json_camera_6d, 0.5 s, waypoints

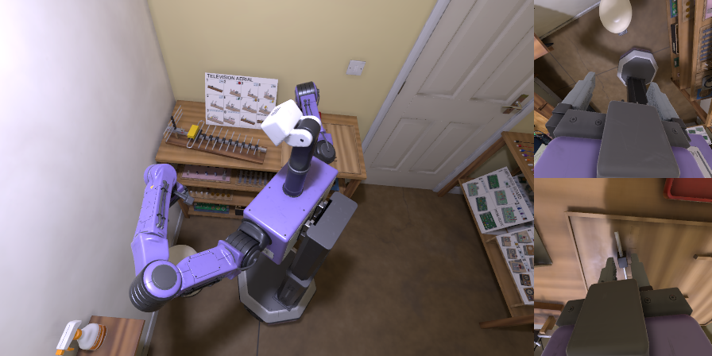R 190 -330 1670, -5 56 83, 98 -12 15, 29. L -337 112 998, -5 55 83, 59 -65 47, 94. Base. Camera 1233, 6 -55 -83
{"right": {"position": [0.190, -0.330, 1.670], "rotation": [-0.184, -0.822, 0.539, 0.981, -0.124, 0.146], "gripper": 0.029}, "left": {"position": [-0.337, 0.112, 0.998], "rotation": [-0.802, -0.520, 0.294, 0.594, -0.651, 0.472], "gripper": 0.094}, "base": [0.000, 0.000, 0.000]}

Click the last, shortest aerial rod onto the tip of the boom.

{"right": {"position": [0.189, -0.326, 1.676], "rotation": [-0.183, -0.824, 0.536, 0.982, -0.123, 0.146], "gripper": 0.029}, "left": {"position": [-0.337, 0.112, 0.998], "rotation": [-0.802, -0.520, 0.294, 0.594, -0.651, 0.472], "gripper": 0.094}, "base": [0.000, 0.000, 0.000]}
